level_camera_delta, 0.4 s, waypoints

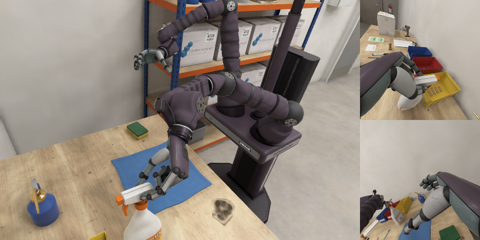R -69 417 941, 17 23 -96, -93 -28 -23, 114, tips 15 -24 137, 21 109 141, 4 109 141, -13 110 136, -28 111 118. L -45 463 348, -68 61 -41, -52 0 86, 6, tips 12 -28 139, 16 -60 140, 7 -37 66, -9 -36 58, -23 -35 52. Camera 737, 6 59 81, 100 -10 0

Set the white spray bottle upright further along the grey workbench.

R500500500500500500500 L500482504500500500494t508465486i504537480m500500500r500501500l500500500
